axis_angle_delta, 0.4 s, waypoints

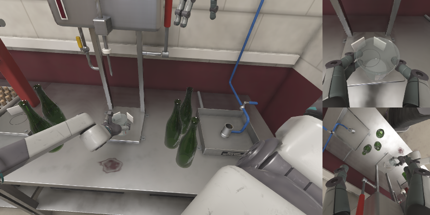R 381 -468 1406, 0 0 -100, 0 100 0, 126, tips 0 -75 146, 12 74 147, -12 74 147. L 604 -274 910, 51 -65 -56, -78 -62 0, 65, tips 0 44 146, 12 -38 147, -12 -39 147. Camera 94 -61 1495, 53 -52 -67, -67 -74 4

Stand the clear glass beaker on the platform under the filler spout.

right position: 0.0 0.0 0.0
left position: 4.8 -2.2 -1.5; rotation: -0.04 -0.01 1.00 2.1; gripper: 5.0; thumb: 0.0 -2.4 -0.4; index: 0.0 1.9 -0.3; middle: 0.0 1.9 -0.3
